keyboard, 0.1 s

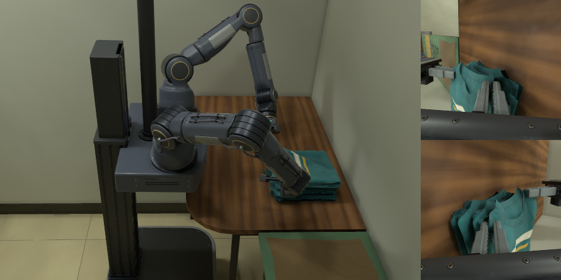R 289 1078 1322, -1 64 77, -2 -77 64, 8. L 256 1077 1488, 2 64 -77, -2 77 64, 6. Base. Camera 1163, 2 57 82, 100 -3 0

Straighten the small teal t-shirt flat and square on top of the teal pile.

R> f1 s1 x4 L> f1 w1 x2
